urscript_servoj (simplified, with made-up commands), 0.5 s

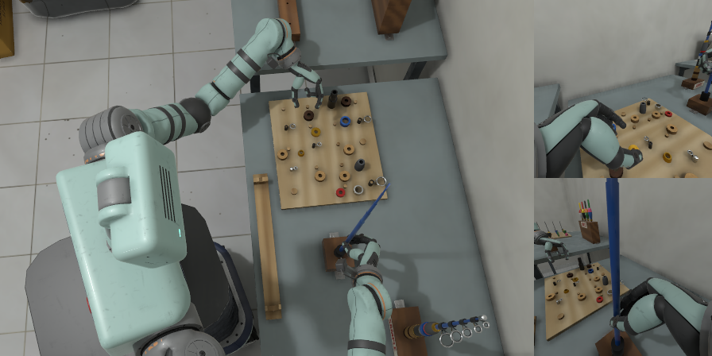R joints 66 70 -66 114 89 -34 67, 495 -101 159, -26 63 -73, 96 27 -10, 5, tips 12 30 105, 18 48 106, 3 47 106. L joints 42 23 27 77 106 -125 31, 557 282 124, -28 -61 -74, -91 41 1, 26, tips 13 -13 104, 13 -66 106, 5 -37 62. Torso joints 179. Base. Camera 225 -274 1305, 12 32 -94, 93 -37 0
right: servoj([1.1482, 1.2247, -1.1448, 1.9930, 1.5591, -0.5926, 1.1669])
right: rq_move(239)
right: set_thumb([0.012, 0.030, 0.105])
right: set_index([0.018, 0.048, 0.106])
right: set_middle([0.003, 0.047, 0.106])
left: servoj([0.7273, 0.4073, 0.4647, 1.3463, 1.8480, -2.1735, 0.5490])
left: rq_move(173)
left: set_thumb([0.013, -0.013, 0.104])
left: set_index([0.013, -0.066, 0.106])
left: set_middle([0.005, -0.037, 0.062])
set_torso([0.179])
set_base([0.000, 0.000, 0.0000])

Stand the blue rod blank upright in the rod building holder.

right: servoj([1.1363, 1.2172, -1.1476, 1.9873, 1.5438, -0.5839, 1.1633])
right: rq_move(255)
right: set_thumb([0.014, 0.036, 0.103])
right: set_index([0.017, 0.043, 0.104])
right: set_middle([0.003, 0.046, 0.105])
left: rq_move(172)
left: set_index([0.013, -0.066, 0.105])
set_base([0.000, 0.000, 0.0001])
